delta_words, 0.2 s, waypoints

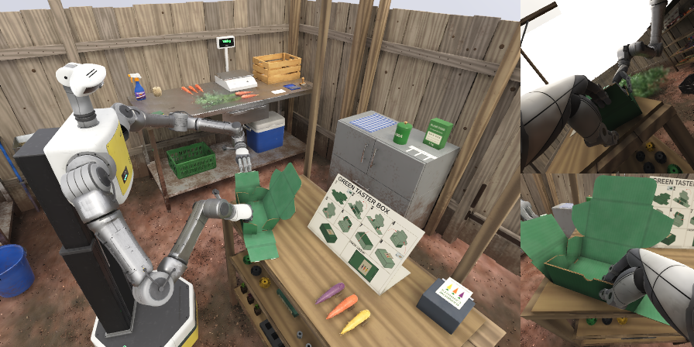R -81 901 962, -11 86 49, 97 -1 23, 0, tips 17 42 133, 25 55 134, 8 54 134, -11 54 130. L -86 854 1223, 14 79 -59, -19 61 77, 59, tips 13 -14 134, 25 -88 135, 6 -90 136, -12 -88 131. Base. Camera 1822, 0 57 82, 100 0 0

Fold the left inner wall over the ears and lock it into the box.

R left 1 down 3 away 2 tipaway 0t494535482i495482491m498490494r500496498 L right 10 up 17 near 31 cw 1 close 1t500500500i500500500m500500500r500500500 B500500500
